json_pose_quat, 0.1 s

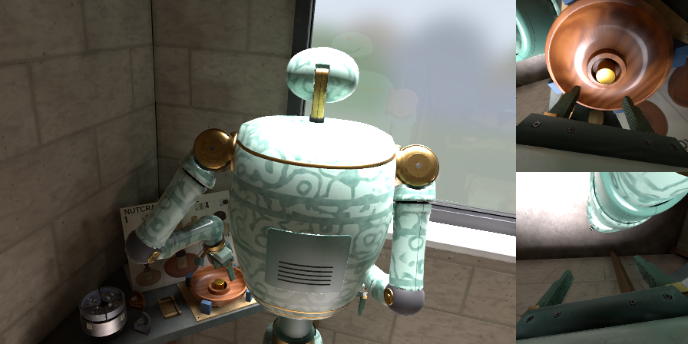R 178 -157 39, 0 1 -100, 0 100 1, 110. L 248 250 86, 24 -21 -95, 67 74 0, 76. Base. Camera -941 53 953, 92 8 -38, 11 -99 5
{"right": {"position": [0.178, -0.157, 0.039], "rotation": [0.002, 0.000, 1.000, 0.003], "gripper": 0.110}, "left": {"position": [0.248, 0.250, 0.086], "rotation": [0.151, 0.356, 0.920, -0.056], "gripper": 0.076}, "base": [0.000, 0.000, 0.000]}

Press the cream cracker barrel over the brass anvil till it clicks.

{"right": {"position": [0.179, -0.157, 0.038]}, "left": {"position": [0.287, 0.218, 0.104], "rotation": [0.184, 0.323, 0.926, -0.062]}}
